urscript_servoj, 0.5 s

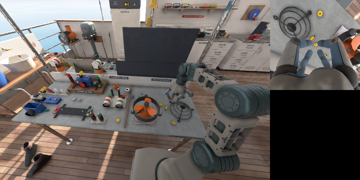R joints 57 -71 13 97 -2 70 -66, 511 -44 193, -1 1 -100, 15 99 1, 30, tips 0 -25 157, 25 0 156, 0 24 156, -24 0 156. Torso joints 581. Base. Head 9 45. Camera 20 176 736, 70 11 -71, 16 -99 0
servoj([1.0014, -1.2473, 0.2295, 1.6923, -0.0302, 1.2269, -1.1492])
rq_move(208)
set_thumb([0.000, -0.025, 0.157])
set_index([0.025, 0.000, 0.156])
set_middle([0.000, 0.024, 0.156])
set_ring([-0.024, 0.000, 0.156])
set_torso([0.581])
set_base([0.000, 0.000, 0.0000])
set_head([0.1620, 0.7850])

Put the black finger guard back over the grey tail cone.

servoj([1.1360, -1.1362, 0.4492, 1.5623, 0.0085, 1.1332, -1.7590])
rq_move(200)
set_thumb([0.000, -0.027, 0.157])
set_index([0.027, 0.000, 0.158])
set_middle([0.000, 0.027, 0.157])
set_ring([-0.027, 0.000, 0.158])
set_base([0.000, 0.000, -0.0002])
